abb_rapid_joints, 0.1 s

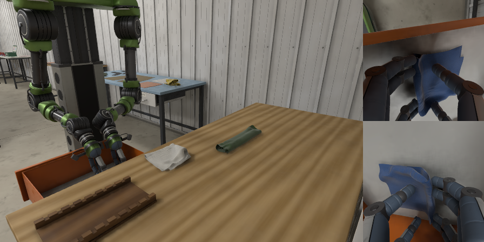R joints -5 -29 115 -9 -28 -162, 408 -191 744, 32 9 -94, -95 10 -31, 26, tips 0 -22 145, 12 21 146, -12 20 146. L joints -58 -2 93 -51 -58 -122, 417 -99 745, 33 4 -94, 93 -21 31, 26, tips 0 23 145, 12 -20 146, -12 -21 147. Torso joints 598. Base. Camera 1226 -561 1279, -65 68 -34, 73 69 -1
T_ROB_R: MoveAbsJ [-5.2,-29.0,115.1,-8.9,-28.0,-162.0], vmax, fine, tool0;
T_ROB_R: g_MoveTo 25.8;
T_ROB_R: Set_thumb [0.0,-22.4,145.0];
T_ROB_R: Set_index [11.5,20.6,146.4];
T_ROB_R: Set_middle [-11.5,20.3,146.2];
T_ROB_L: MoveAbsJ [-57.7,-1.6,92.9,-50.9,-58.0,-121.8], vmax, fine, tool0;
T_ROB_L: g_MoveTo 25.8;
T_ROB_L: Set_thumb [0.0,22.6,145.0];
T_ROB_L: Set_index [11.5,-20.0,146.3];
T_ROB_L: Set_middle [-11.5,-20.5,146.6];
Set_torso [597.8];
Set_base [0.0,0.0,0.0];

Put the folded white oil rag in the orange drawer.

T_ROB_R: MoveAbsJ [-5.4,-29.6,115.9,-8.5,-29.2,-162.0], vmax, fine, tool0;
T_ROB_R: g_MoveTo 35.4;
T_ROB_R: Set_thumb [0.0,-26.6,145.8];
T_ROB_R: Set_index [11.5,25.3,146.3];
T_ROB_R: Set_middle [-11.5,25.4,146.3];
T_ROB_L: MoveAbsJ [-58.4,-1.8,93.4,-50.1,-59.5,-122.5], vmax, fine, tool0;
T_ROB_L: g_MoveTo 35.7;
T_ROB_L: Set_thumb [0.0,26.5,145.3];
T_ROB_L: Set_index [11.5,-25.6,146.2];
T_ROB_L: Set_middle [-11.5,-25.6,146.5];
Set_base [0.1,0.0,0.0];
